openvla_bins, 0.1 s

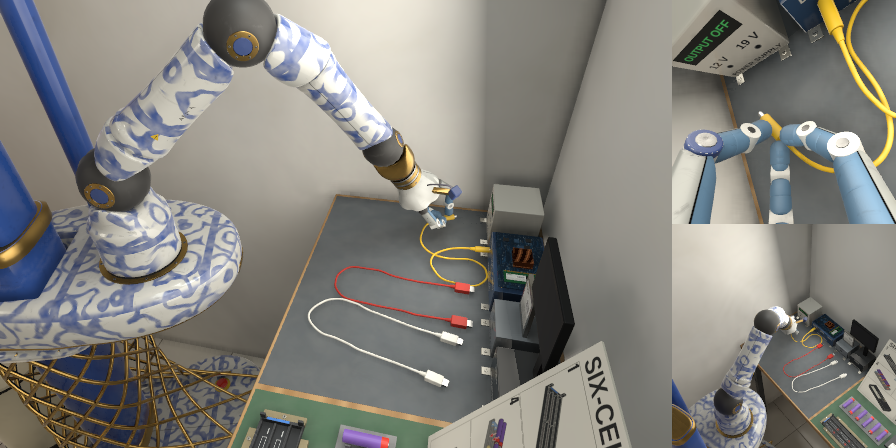R 225 -15 983, 56 50 66, -74 66 13, 9, tips 0 -21 147, 8 0 143, -7 0 142. Base. Camera 651, -4 -79 -62

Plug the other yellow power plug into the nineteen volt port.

131 128 127 131 139 133 11 128 128 128 128 128 128 128 128 128 128 128 128
